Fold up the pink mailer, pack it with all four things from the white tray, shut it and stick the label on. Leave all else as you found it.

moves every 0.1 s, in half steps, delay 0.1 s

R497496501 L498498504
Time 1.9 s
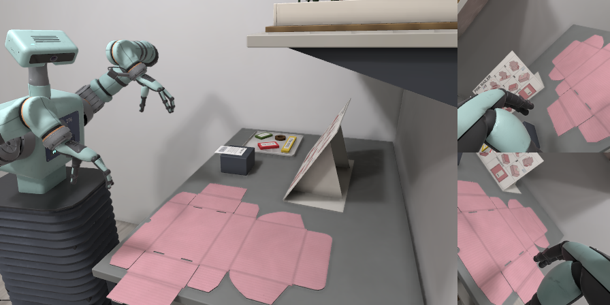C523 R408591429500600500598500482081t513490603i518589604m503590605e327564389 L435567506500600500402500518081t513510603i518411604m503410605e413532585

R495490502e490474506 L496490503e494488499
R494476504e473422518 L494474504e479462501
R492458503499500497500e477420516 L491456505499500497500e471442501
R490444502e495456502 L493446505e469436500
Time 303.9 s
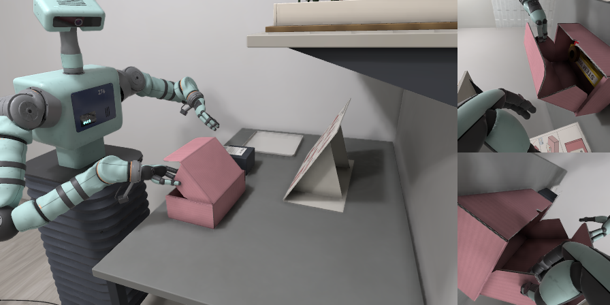C523 R456611463589524461540500592000t513534602i517542604m503543603e348616423 L481590530570570487502516599070t513502604i518420605m503420605e445583630

L497466456498482532500
L496470454498482532500
L494476453497482534500
L490484451497482534500
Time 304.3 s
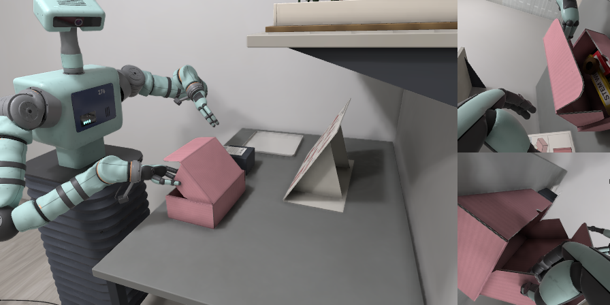C523 R456611463589524461540500592000t513534602i517542604m503543603e347616423 L480584521552585494484516597070t513502604i518420605m503420605e458577616

L488490452498480532500
L488496452500480533500
L486500451498482532500
L485502453498482532500
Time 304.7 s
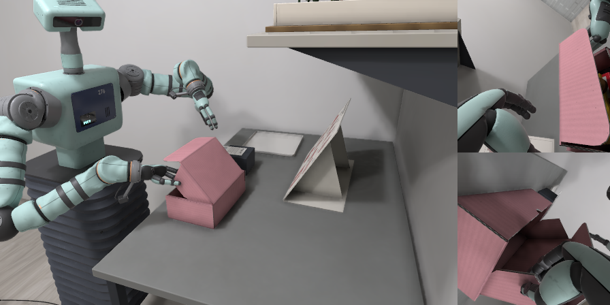C523 R456611463589524461540500592000t513534602i517542604m503543603e347616423 L477583510529596499466511594070t513502604i518420605m503420605e466572601

L485502453498482532500e513496446
L484506455498482532500e508502446
L483510456498482532500
Rt504530483 L483512456496482531500
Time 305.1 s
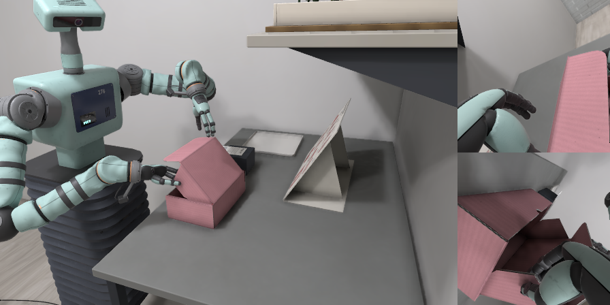C523 R456611462589524461540500592000t513534602i517542604m503543603e347616423 L473585500505600500452502588070t513502604i518420605m503420605e469570589

L481518457496482531500
L475528455498482528500
L472538456498486523500
L478536472498492513500
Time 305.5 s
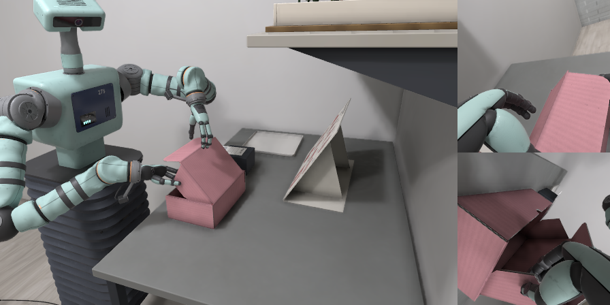C523 R456611462589524461540500592000t513534603i517542604m503543603e347616423 L468591489482598498441491580070t513502604i518420605m503420605e469571580

L486530491
L493516501
hold
hold
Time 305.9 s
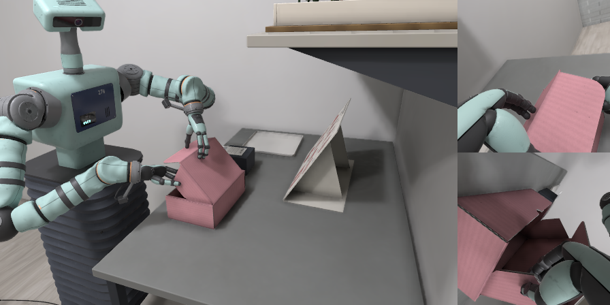C523 R456612462589524462540500592000t513533603i517542604m503543603e347616423 L466596487479598497440490579069t512502604i518420605m503420605e468575577

hold
Rt502516493i499487494m501493496
Rt500499500i500499500m500499500
Ri500501500m500501500 Li500499501
Rt500499500i500501500m499501500
Rt500499499i500502499m500502499
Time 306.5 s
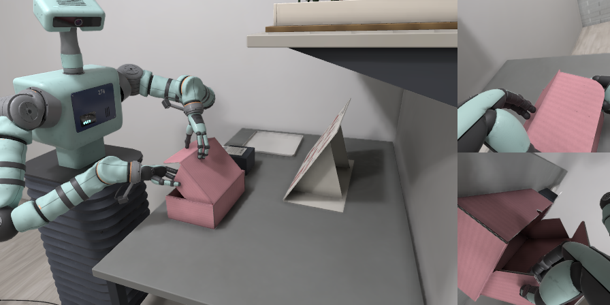C523 R456612462589524461540500592001t512531603i517544605m503545604e347616423 L466596487479598497440490579070t513502604i518419606m503420605e468575577

Rt500498500i500502500m500503500 Lt501501500
Rt500491501i500510500m500510501
Rt500491501
Rt500494501i500508500m500507501 Li500500499
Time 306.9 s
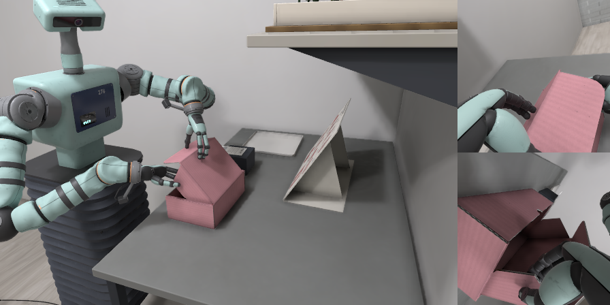C523 R456612462589524461540500592012t512526603i517550605m503552604e347616423 L466596487479598497440490579070t513502604i518419606m503420605e468575577

hold
R486496506 Li500500499
R464496516
R448496524
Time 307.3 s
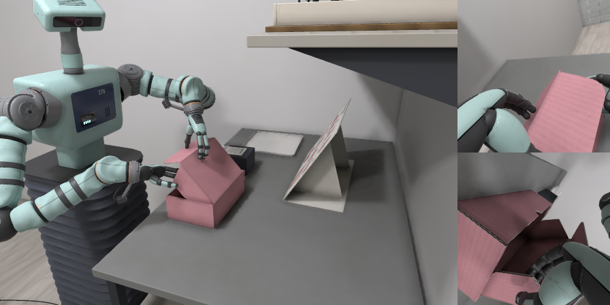C523 R454612463589524461540500592021t512522604i517556605m503556605e346617423 L466596487479598497440490579070t513502604i518419605m503420605e468575577

R445496527 Lt499500500
R456498512505500507500
R477500487515502520500
R491500469520504527500
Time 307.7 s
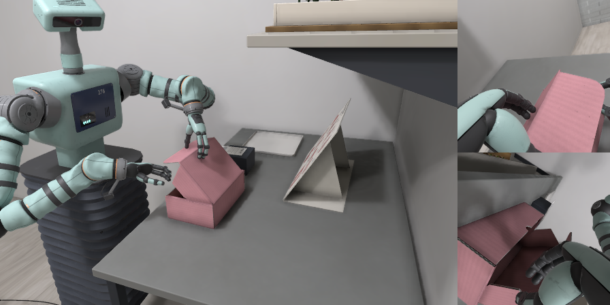C523 R444612466588529462540499592021t512522604i517556605m503556605e338618425 L466596487479598497440490579070t513502605i518419605m503420605e468575577

R493496463521504530500
R491494464523504531500
R489490468523502531500
R494492471523502531500 Lt500499500
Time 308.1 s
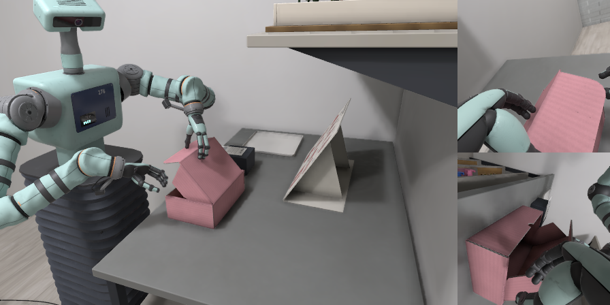C523 R442612458577554467543494590021t512522604i517556605m503556605e340609415 L466596486479598497440490579071t513503604i518419605m503420605e468575577

R506498469521504530500
R517502468521504530500 L499498502499500502500
R525502472523504531500
R527504475523504531500
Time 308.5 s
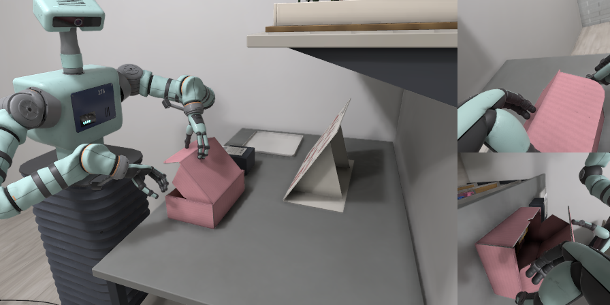C523 R444613451561575476548490587021t512522604i517556605m503556605e345596406 L466596486478597496440489579070t513502604i518419605m503420605e468575577

R529504476523502531500
R528504483525500526500e540482495
R525504490527496517500e530500503
R521506497531492510500
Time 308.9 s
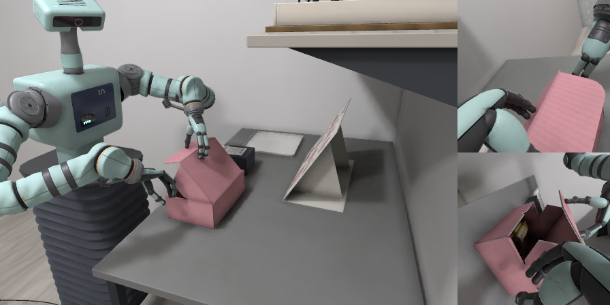C523 R450615447543590491551484585021t512522604i517556605m503556605e354589402 L466596486478597496440489579070t513502604i518419605m503420605e468575577

R519506502535490506500
R518508504536490504500
R518508504536490504500
R517508506537488502500
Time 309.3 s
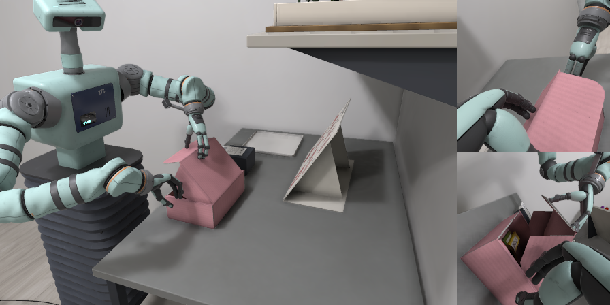C523 R455618448538591518546465582021t512522604i517556605m503556605e358593405 L466596486478597496440489579070t513502604i518419605m503420605e468575577

R516510508535488501500
R518512513534490503500
R520514523536490504500
R516514521528492502500 Lt501499500
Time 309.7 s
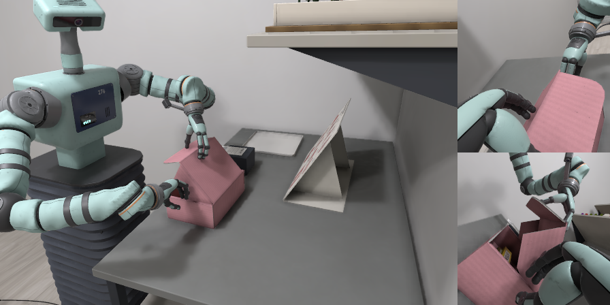C523 R459620451533583545540445573021t512522604i517556605m503556605e364600410 L466596486478597496440489579070t513502604i518419605m503420605e468575577

R507514512
R500514504503498499500
R496514503m500501500 Lt500499501
R498510504
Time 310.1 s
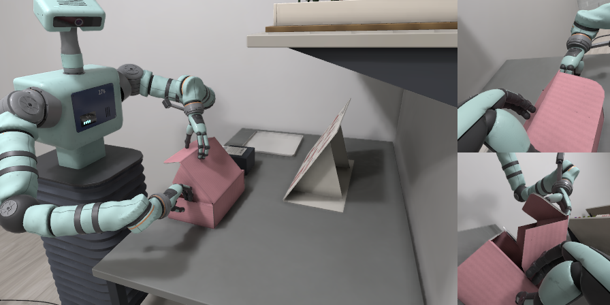C523 R460624453531578554538438568021t512522604i517556605m503556605e368604415 L466596487478597496440489579070t513502604i518419605m503420605e468575577

R499508502i500501501
Lt501498500
Ri501499500
Rm501496501
L498502504497500492500
